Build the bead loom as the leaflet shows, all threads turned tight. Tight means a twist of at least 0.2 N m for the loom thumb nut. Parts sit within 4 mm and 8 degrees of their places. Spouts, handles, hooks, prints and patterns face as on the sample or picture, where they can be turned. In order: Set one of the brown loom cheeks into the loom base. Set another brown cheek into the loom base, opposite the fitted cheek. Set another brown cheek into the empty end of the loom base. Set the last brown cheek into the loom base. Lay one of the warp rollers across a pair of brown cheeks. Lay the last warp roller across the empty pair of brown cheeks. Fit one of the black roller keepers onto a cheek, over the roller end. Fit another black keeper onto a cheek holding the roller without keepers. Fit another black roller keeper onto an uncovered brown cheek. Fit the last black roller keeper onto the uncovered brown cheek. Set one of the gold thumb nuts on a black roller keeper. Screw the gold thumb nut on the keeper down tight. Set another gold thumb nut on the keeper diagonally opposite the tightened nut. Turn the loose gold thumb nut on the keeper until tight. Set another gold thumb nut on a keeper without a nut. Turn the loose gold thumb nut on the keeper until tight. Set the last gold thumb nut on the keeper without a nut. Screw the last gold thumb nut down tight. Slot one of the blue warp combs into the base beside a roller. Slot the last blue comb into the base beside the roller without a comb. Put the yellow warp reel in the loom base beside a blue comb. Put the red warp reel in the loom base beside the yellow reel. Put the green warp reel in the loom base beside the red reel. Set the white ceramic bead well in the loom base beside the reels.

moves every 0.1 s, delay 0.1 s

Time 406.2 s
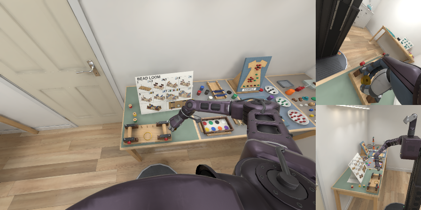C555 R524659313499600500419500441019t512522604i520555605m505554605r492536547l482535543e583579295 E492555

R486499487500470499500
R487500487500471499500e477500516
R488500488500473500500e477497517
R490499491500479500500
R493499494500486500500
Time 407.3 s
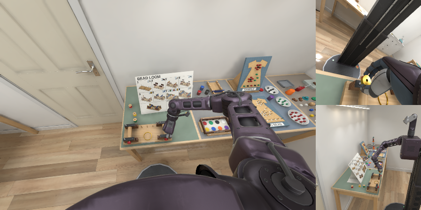C555 R517659306500600500466500406019t512522604i520555605m505554605r492536547l482535543e570579303 E492555

R499500499
R499501499
R499502499
R499503499
R499503499
R499504499
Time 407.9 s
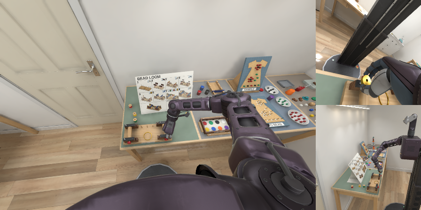C555 R517660306499600500466500406019t512522604i520555605m505554605r492536547l482535543e570579303 E492555

R499504499
R499505499
R500504499
R500504499
R499503499
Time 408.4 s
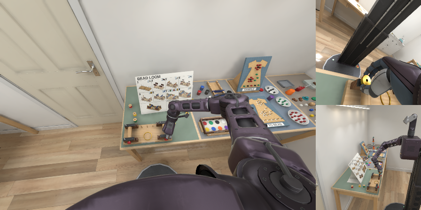C555 R517662306500600500466500406019t512522604i520555605m505554605r492536547l482535543e569581303 E492555

R499503499
hold
R499501499
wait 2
R499500500500504499500t501511497i499495499
R499500500500510499500t502519494i498491498m500491496r500500501
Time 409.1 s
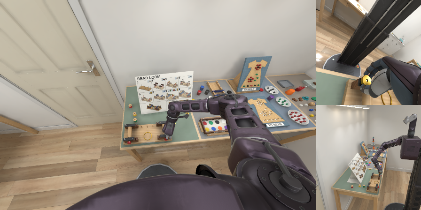C555 R517663306500600500466500406019t512522604i520554605m505554605r492536547l482535543e569582303 E492555

R499500499500519500500t504528489i498486496m500486494
R499500499501528500500t504529488i498485495
R499500499500540500500t504529488i498485495m500485494e528496484
R500500499500550500500t503528488i497486495m500486494r499501499
R500501499500553500500t503526490i497488496m499487495
